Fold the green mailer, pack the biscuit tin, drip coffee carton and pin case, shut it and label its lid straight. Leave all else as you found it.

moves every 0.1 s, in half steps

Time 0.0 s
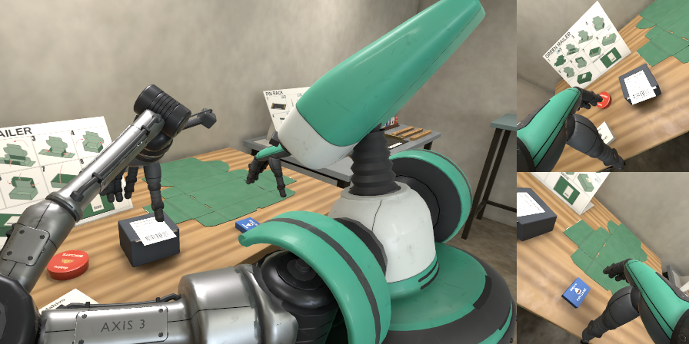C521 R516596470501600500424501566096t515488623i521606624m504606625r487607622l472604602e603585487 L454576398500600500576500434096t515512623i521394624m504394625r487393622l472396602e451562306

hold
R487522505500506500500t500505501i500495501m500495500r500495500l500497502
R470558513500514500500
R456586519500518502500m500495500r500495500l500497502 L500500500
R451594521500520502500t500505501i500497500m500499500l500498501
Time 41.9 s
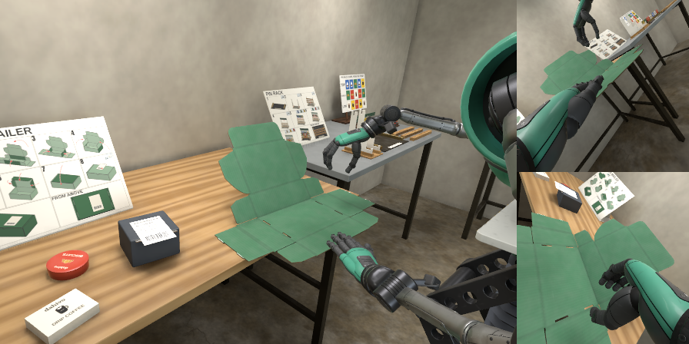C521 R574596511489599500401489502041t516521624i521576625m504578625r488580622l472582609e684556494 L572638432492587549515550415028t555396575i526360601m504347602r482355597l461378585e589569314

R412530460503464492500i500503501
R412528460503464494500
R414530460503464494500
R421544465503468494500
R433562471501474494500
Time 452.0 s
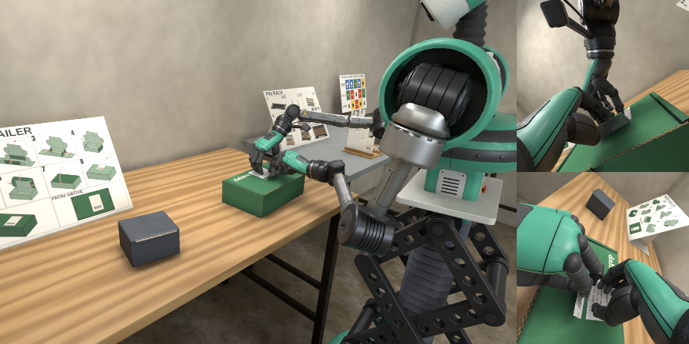C521 R519611537498600499419498442025t516527624i521567625m504566625r487567622l472570610e620563550 L526607528439568541556574462000t515460624i524447625m507446624r490457556l478459551e567591413

Lt500501499i500496500m500497500
L498496500t500508499i500491500m500491500r500501502l500500501
Rm500501500 L498496502t500512500i500489501m500490501r500503504l501502505
Rt498500501 L498496502t500512500r500502506l500501504
Lt500509500m499496501r500501504
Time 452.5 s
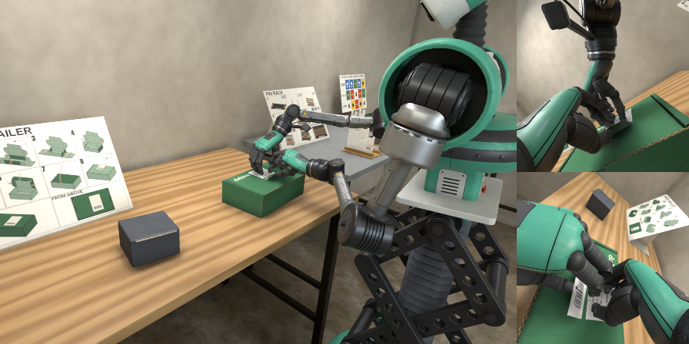C521 R519611537498600499419498442025t515527624i521567625m504567625r487567622l472570610e620563550 L526606528439567541556574462023t515473624i524436625m507435625r490460560l478460555e567591414

L498498502i499498500l501502503
L500498500r500500502l501502503
L509494493t501500500r500500502l501501503
L520492484t500498500r500500502
Rt498501500 L530488479t499497500r500500502
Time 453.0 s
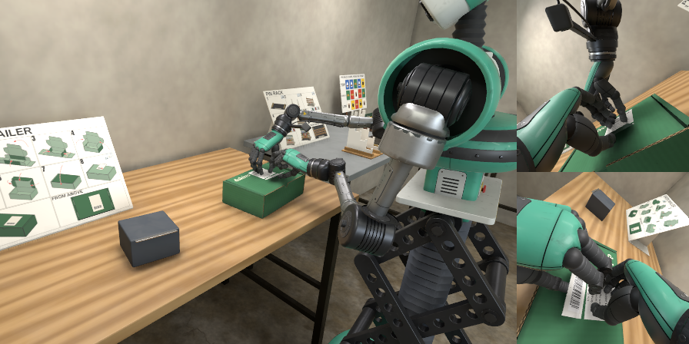C521 R519611537498600499419498442025t517527625i521567625m504567625r487567622l472570610e620563550 L527605528439567541556574462029t516478624i523434625m506434625r490460564l479462558e568591412

Rt495501500 L535484478t499496499r500500502l500500501
Rt492500500 L537480478t498496499
Rt490499500 L535478478t498495499
Rt489497500 L535476476t498494498
Rt488496500 L535476476t497492498
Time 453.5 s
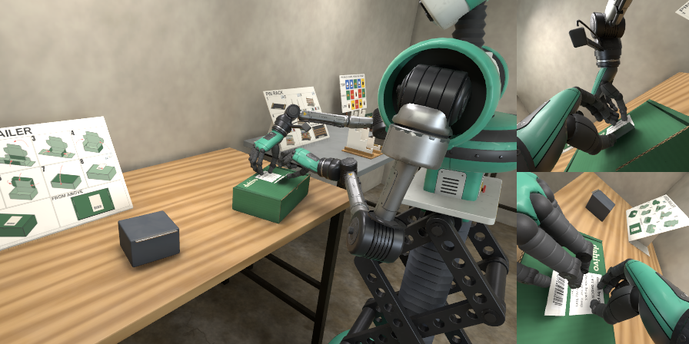C521 R519611536498600498419498442021t520530624i521567625m504567625r487567622l472570610e620563550 L534603523438567541555574462029t516478625i523434625m506434625r490460566l478461559e571592407

Rt488495501 L524480482t498494499
Rt489494501 L504496496498500498500t500500501
Rt490492501 L496502504
Rt490491501m500499500
Rt490491501
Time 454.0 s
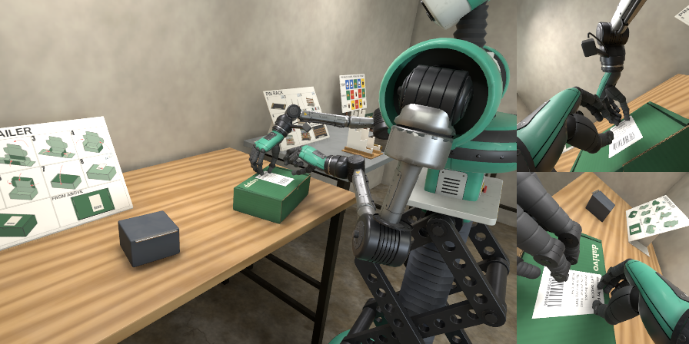C521 R519611536498600498419497442021t516531623i521567625m504567625r487567622l472570610e620563550 L538599520439568541556573462024t514473624i523434625m506434625r490460566l478461559e572592405

Rt489490501
Rt489489501 L496504504
Rm501500500 L493506505
Rt489488501
Rt489487501
L498500504
Rt489487501
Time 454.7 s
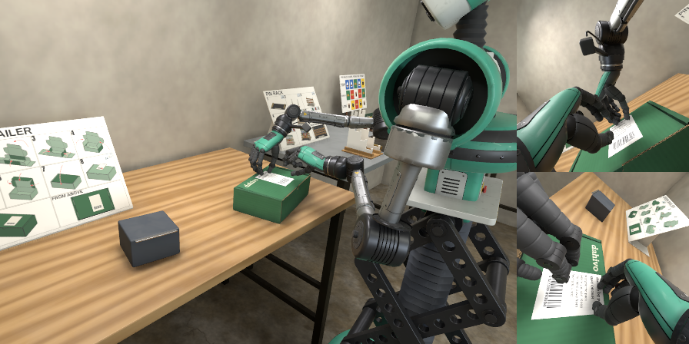C521 R519611536498600498419497442022t515530624i521567625m504567625r487567622l472570610e620563550 L537600520439568541556573462024t514473625i523434625m506434625r490460566l478461559e572592406

Rt489486501 L500492496
L505464470e495496473
L506442442
Rt489485502 L491442421
L474456409
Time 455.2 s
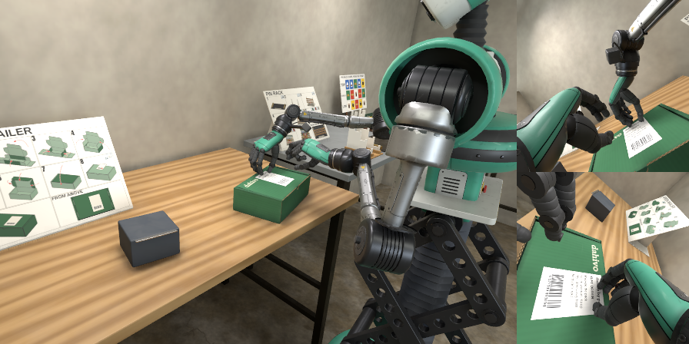C521 R519611535498600498419497442023t514528624i521567625m505567625r487567622l472570610e620563550 L538590509439568541556573462024t515473625i523434625m506434625r490460566l478461559e571591396

L464464406
Rt491485501 L462466405e468460402
Rt492485500 L464466406e464450402
L469468418e469446412
L481480454e483464450
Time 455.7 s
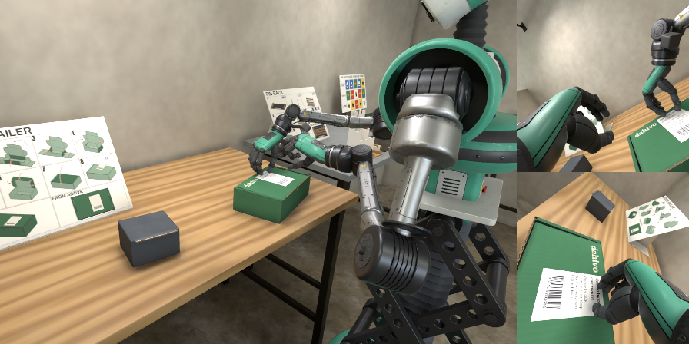C521 R518610535498600498419497442024t514528625i521567625m505567625r487567622l472570610e619563550 L530582487439568542556573461024t515473625i523434625m506434625r490460566l478461559e563580371

Rt493485500 L491494487
hold
hold
Rt494485501
R505522509t494485501
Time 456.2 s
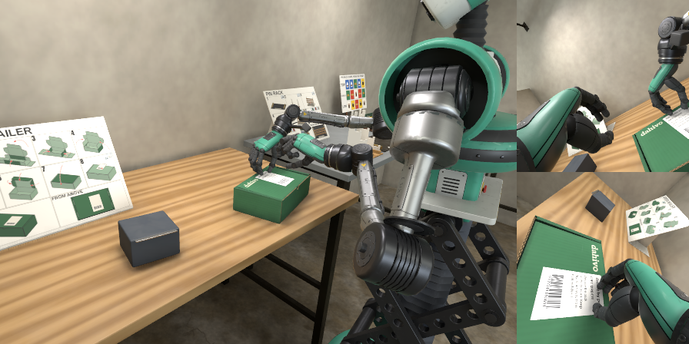C521 R518611536498600498419497442025t514527624i521567625m505567625r487567622l472570610e619563550 L529580483439568541556574462024t515473625i523434625m506434625r490460566l478461559e563578369

R514506502500496500500
R525486491500488500500t495486502 L498500504
R539482472498480500500
R547488457500474500500t504507500
R539506460500478500500t506512499
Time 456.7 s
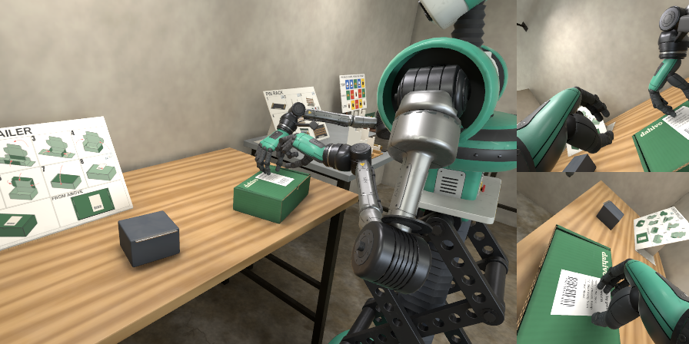C521 R525608531498600498427498432037t509514626i521567625m505567625r487567622l472570610e624564552 L528580484439568541556573461024t515473625i523434625m506434625r490460566l478461559e563579370

R518514480t506512499
R502520496t503507499
R500520502
R519504492
R545486477t500502500
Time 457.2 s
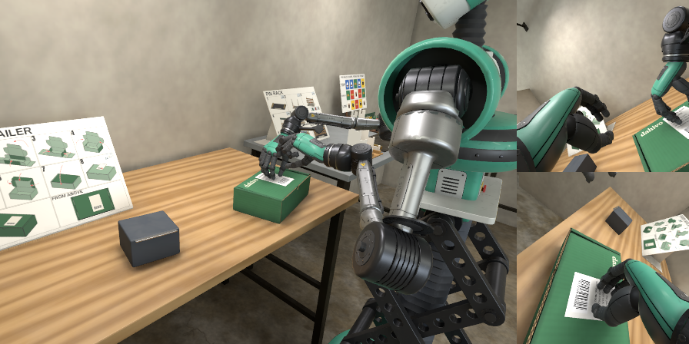C521 R529611528498600498430498429025t514527624i521567625m505567625r487567622l472570610e627565551 L529580483439568541556573462024t515473625i523434625m506434625r490460566l478461559e563578369

R549486475
R536500484
R519518492
R506522497
R500518500
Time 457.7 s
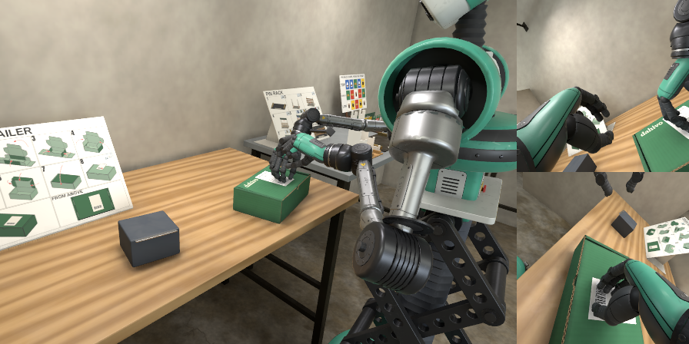C521 R536611524498600498430497429025t515527624i521567625m505567625r487567622l472570610e634566553 L529580483439568541556573462024t515473625i523434625m506434625r490460566l478461559e563578369

hold
Rt499499500
hold
Rt499497501i500502500m499502500r500502500l500501500
R500502500t499491501i500508500m499508500r500507500l500507500
R500484500t499483501i500513500m499515500r500512500l500512500
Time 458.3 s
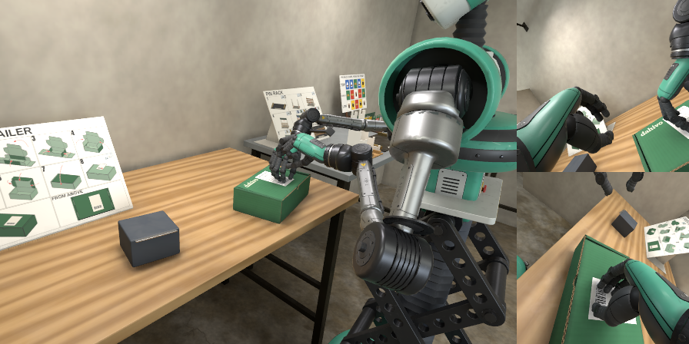C521 R536611524499600499430498429027t515527624i521569625m504569625r487570622l472572610e634566553 L529580483439568541556573462024t515473625i523434625m506434625r490460566l478461559e563578369

R502454502t500474500i500516500m500517500r500513500l500516500
R507422507i500516500m500516500r500515500l501513499
R525420525t501491499m500509500r500512500
R547438547l501503499
R563460565t500502500
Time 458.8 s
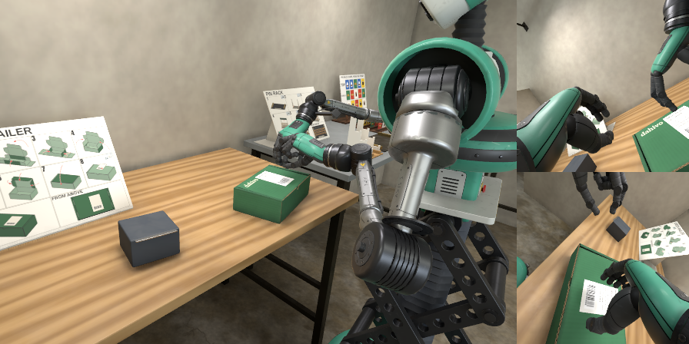C521 R541596529498600499430497429071t515503624i521589625m504589625r487589622l473589609e638561558 L528580483439568541556573462024t515473625i523434625m506434625r490460566l478461559e563578369

R566472574
R568476576
R568478574
R568476574
R568476574e561470509
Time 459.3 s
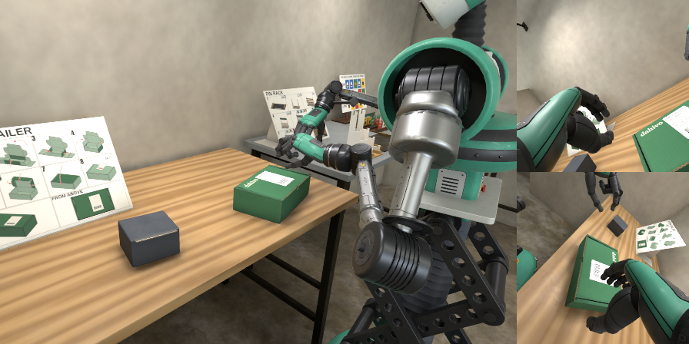C521 R557589545498600498430497429070t515504624i521589625m504589625r487590622l473590609e656552563 L528580483439568541556573462024t515473625i523434625m506434625r490460566l478461559e563578369

R568476574
R568478574
R549484554
R523494525
hold
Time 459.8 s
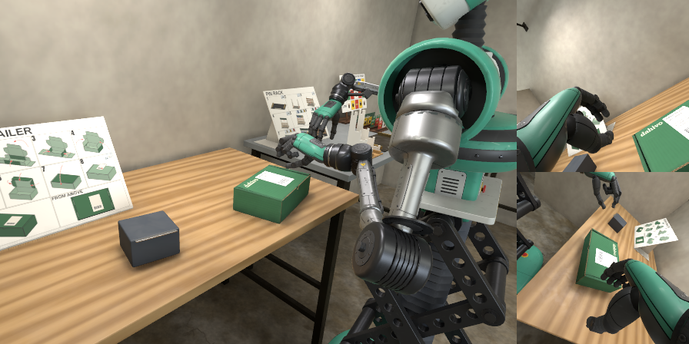C521 R572584562498600498430497429070t515504624i521589625m504589625r487590622l473590609e668545564 L529580483439568541556573462024t515473625i523434625m506434625r490460566l478461559e563579369

hold
hold
hold
hold
hold
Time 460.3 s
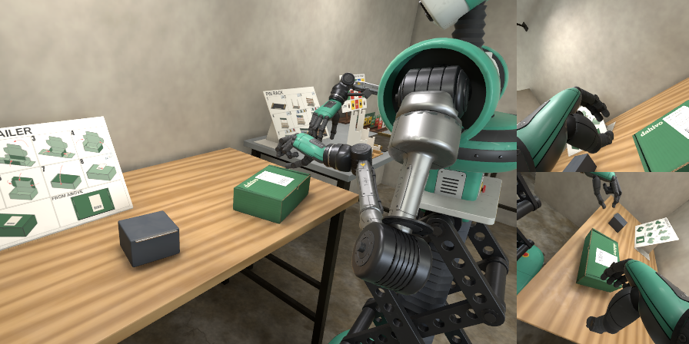C521 R572584562498600498430498429070t515504624i521589625m504589625r487590622l473590609e667545564 L529580483439568541556573462024t515473625i523434625m506434625r490460566l478461559e563579369

hold
hold
hold
R500498500
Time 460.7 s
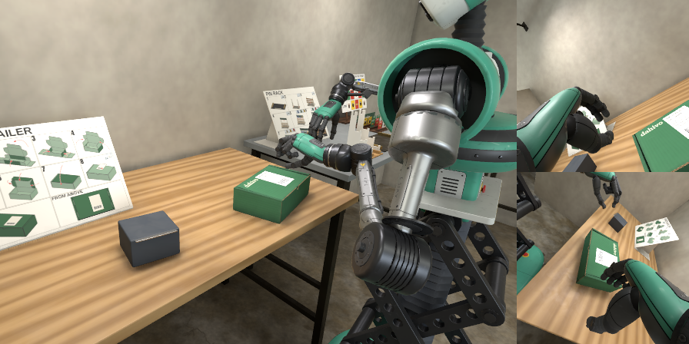C521 R572584562499600498430498429070t515504624i521589625m504589625r487590622l473590609e667545564 L528580483439568541556573462024t515473625i523434625m506434625r490460566l478461559e563579369

done
